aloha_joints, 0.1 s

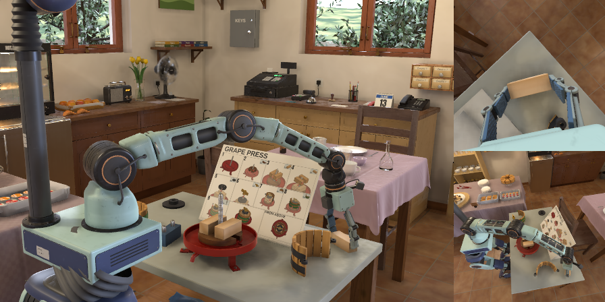R joints 22 74 -10 43 12 49 -4, 704 -335 33, 22 -12 -97, -46 -89 1, 93. Torso joints 328. Base. Camera -727 -914 674, 78 58 -23, 60 -80 1
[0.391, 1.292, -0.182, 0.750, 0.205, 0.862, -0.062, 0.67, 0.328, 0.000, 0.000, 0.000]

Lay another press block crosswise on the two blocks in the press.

[0.390, 1.273, -0.183, 0.761, 0.204, 0.870, -0.063, 0.58, 0.328, 0.000, 0.000, 0.000]
